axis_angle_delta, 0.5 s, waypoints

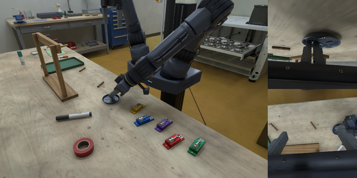R 377 -16 309, 0 0 -100, 0 100 0, 110. L 502 130 20, 39 -59 -71, 83 56 -1, 4. Camera 843 700 434, -55 -66 -50, -77 64 -1

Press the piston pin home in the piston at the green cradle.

right position: 0.0 0.0 0.0
left position: 0.0 0.1 0.0; rotation: 0.97 0.19 -0.18 0.4; gripper: 0.0
